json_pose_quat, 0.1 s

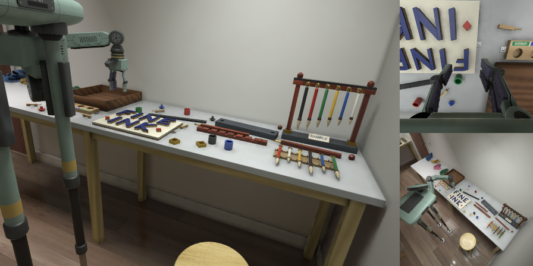R 626 -99 966, 0 0 -100, 26 97 0, 60. Base. Camera -609 -654 1243, 93 8 -36, 12 -99 8
{"arm": {"position": [0.626, -0.099, 0.966], "rotation": [0.000, 0.129, 0.992, 0.000], "gripper": 0.060}, "base": [0.000, 0.000, 0.000]}

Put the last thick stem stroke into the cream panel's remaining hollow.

{"done": true}
